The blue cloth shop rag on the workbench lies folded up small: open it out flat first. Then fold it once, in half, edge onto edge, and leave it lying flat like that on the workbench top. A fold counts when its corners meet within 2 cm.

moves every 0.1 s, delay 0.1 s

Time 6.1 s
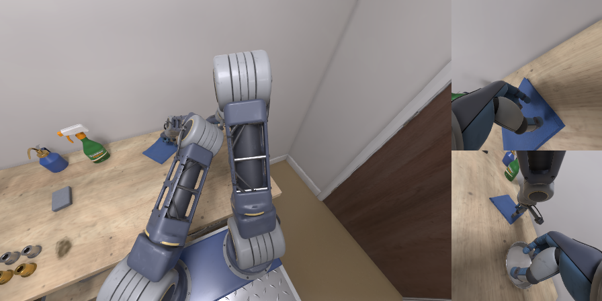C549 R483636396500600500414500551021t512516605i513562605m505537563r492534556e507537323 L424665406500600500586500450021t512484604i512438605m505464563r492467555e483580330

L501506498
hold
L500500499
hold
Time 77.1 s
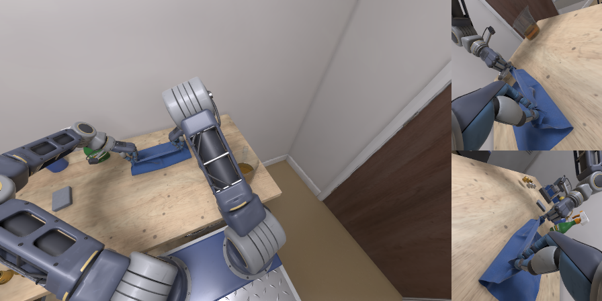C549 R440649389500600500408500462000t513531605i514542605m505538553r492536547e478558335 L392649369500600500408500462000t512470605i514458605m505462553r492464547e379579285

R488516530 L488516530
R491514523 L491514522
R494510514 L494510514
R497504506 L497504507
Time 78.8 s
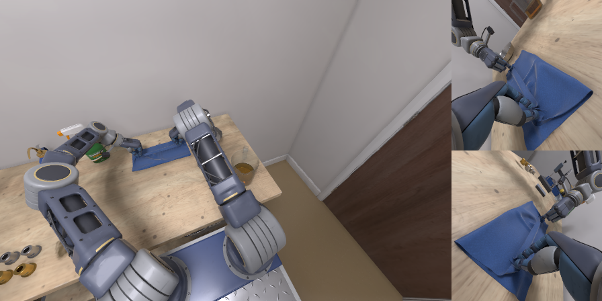C549 R434665406500600500408500461000t513531605i516543605m505537555r492535549e476582349 L386665386499600502408500461000t512470604i515457605m505462555r492465549e385598302

Rt499487500i496517500m500499507 L501499499t501511500i498483500m500501507
Ri498513500m500500505 Lt500510500i498486500m500501504
Rt500495500i499505500m500500502r500500502 Lt500505500i499494500m500500502r500500502
Rm500500501 Lt500501500i500499500m500500501
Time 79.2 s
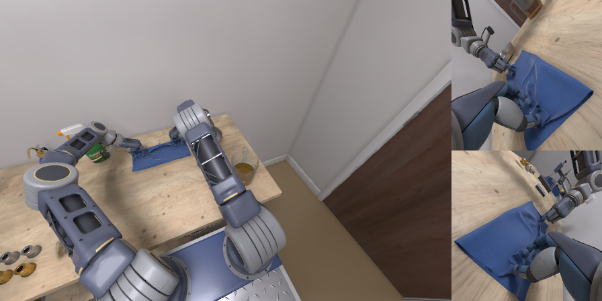C549 R434665406500600500408500461016t512520604i512559605m505537562r492534555e476582349 L386665386499600502408500461016t513480604i512440605m505464562r492466555e384598303

R501498500 L500498499
R503493501 L498493499500498500500
R506488503 L495487499499495500500
R508483503500501500500 L493483497498493499500
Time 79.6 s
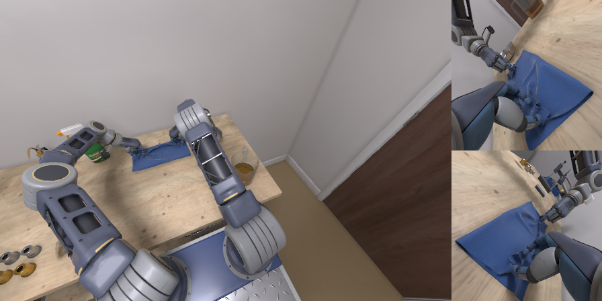C549 R435662407500600500408500461016t513520604i512559605m505536562r492534556e476581349 L385662386499600501409500458015t513480604i513441605m505464562r492466556e384596302

R509482501500502500500 L493482495499492499500
R508484498500507500500 L495484493500490500500
R507486496500513500500 L498486492500488500500
R506487495500516500500 L500488492500487500500
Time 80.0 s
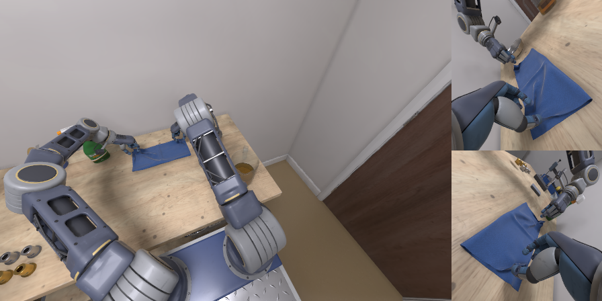C549 R438656407500600500404500471016t513520604i512559605m505536562r492534556e478573346 L382656383500600500417500445015t513480604i513441605m505464562r492466556e382589296

R506488495500516500500 L500488492500487500500
R506489494500516500500 L500488492500487500500
R506488494500516500500 L500488492500488500500
R506489495500514500500e498483486 L500489492500489500500
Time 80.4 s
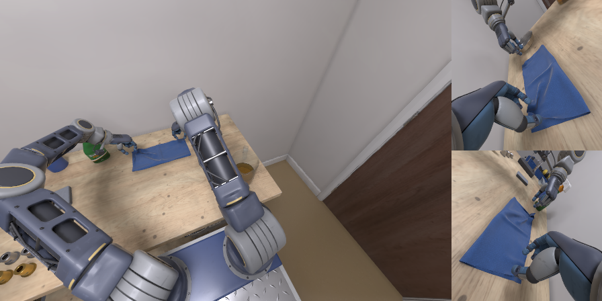C549 R440651405500600500400500496016t513520604i512559605m505536562r492534556e479563340 L382651380500600500429500430015t513480604i513441605m505464562r492466556e382581289

R505491496500512500500 L500491494500490500500
R502494497500507500500 L501494497
hold
L501499499500500500500
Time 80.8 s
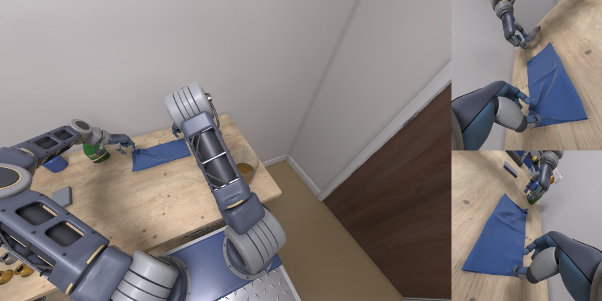C549 R441649404500600500400500507016t513520604i512559605m505536562r492534556e477560337 L381649380500600500435500424015t513480604i513441605m505464562r492466556e380577287

hold
R501499499t500496500i500504500 L501499499500499500500t500495500i500504500
R504497497500501500500 L501499500500494500500
R507496494500502500500 L501500501500488500500t500495500i500504500
R508494493500503500500 L502500502500484500500t500499500i500501500
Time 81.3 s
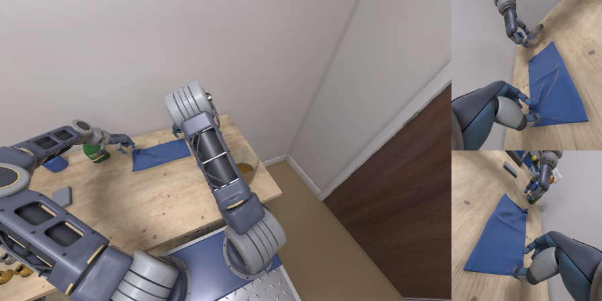C549 R443648403500600500400500508021t512516604i512563605m505536562r492534556e479558336 L382649379500600500443500418009t513476604i513444605m505464562r492466556e383574285

R508495492500503500500 L503500503501482500500t500494498i500506498m500500499r500500499
R509494492500503500500 L503500503500482500500t500498499i500503499m500499500
R509494492500503500500 L503500503500482500500t500492498i501508498m500500498r500500498
R509494492 L503500503500482501500t501488497i502511497m500500497r500500497
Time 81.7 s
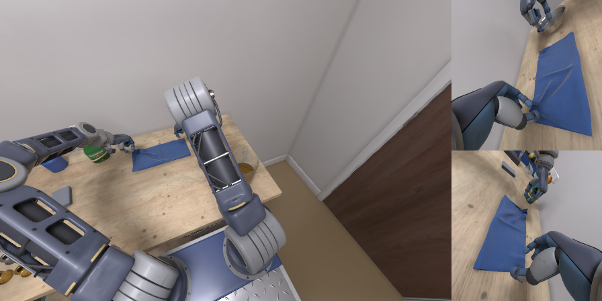C549 R445646400500600500401500514021t512516604i512563605m505536562r492534556e480554333 L382649382501600500467500406003t513472603i513449604m505463562r492466555e386567287

R509494492500502500500 L503501503500481501500t501487496i502512496
R510494493500503500500 L502501503500481500500t500504502i499496502m500500502r500500502
R509494492500503500500 L502500502500482500500t499510503i498491503m500500502
R509494492500503500500 L503500502500482500500
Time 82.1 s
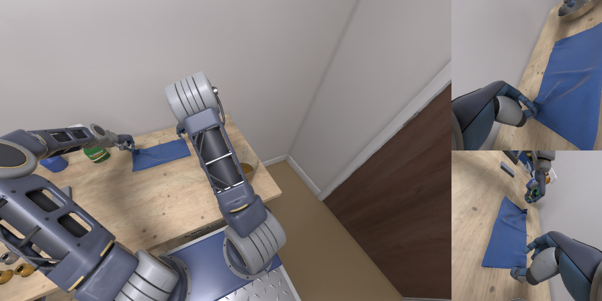C549 R449644397500600500402500517021t512516604i512563605m505536562r492534556e482550330 L383650383500600500494500400000t513469604i513451604m505464561r492466555e394559291

R509494492500503500500 L503500503500482500500i499496501m500500501
R509494492500503500500 L502501503500482500500
R509494492500503500500 L503501503500482501500
R509494492500503500500 L503500503500482501500
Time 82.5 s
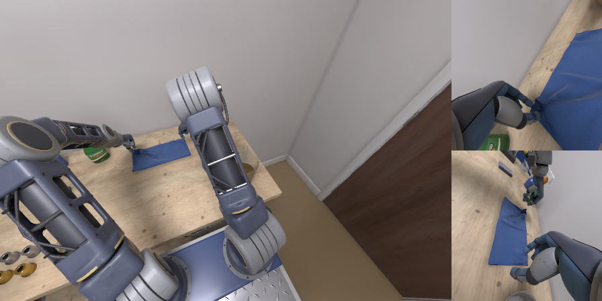C549 R453641394500600500402500522021t512516604i512563605m505536562r492534556e484546327 L384651385501600500522500402006t513474605i513447605m505464562r492466555e407553299

R510494493500503500500 L503500502500482500500
R509494493500503500500 L502500502500481500500
R509494492500502500500 L502500503500481501500
R509494492500502500500 L502500503500482501500
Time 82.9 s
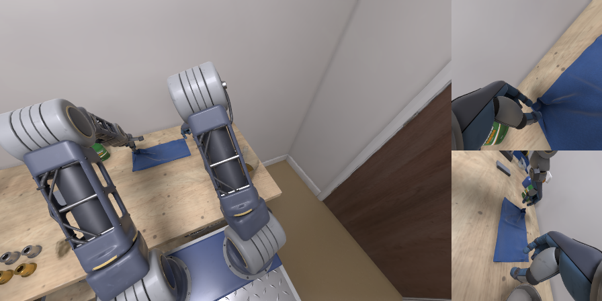C549 R457639391500600500403500526021t512516604i512563605m505536562r492534556e487542324 L385651386501600500548500412007t513474605i513447605m505464562r492466555e424551308

R509494492500503500500 L502501503500482500500
R509494492500503500500 L502501503500482500500
R509494492500503500500 L502500502500482501500
R509494492500503500500e502494492 L502500502499481501500
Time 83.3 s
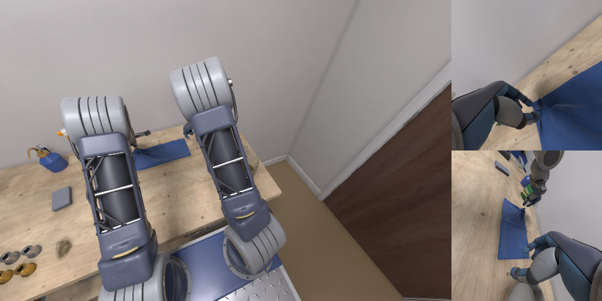C549 R461637388500600500405500530021t512516604i512563605m505536562r492534556e489539320 L385652388501600501570500429007t513474605i513447605m505464562r492466555e440554317

R508494492500503500500 L502500502499481500500
R509494492500503500500 L502500503500482500500
R509494492500503500500 L502501503500482501500
R509494492 L502501503500482501500
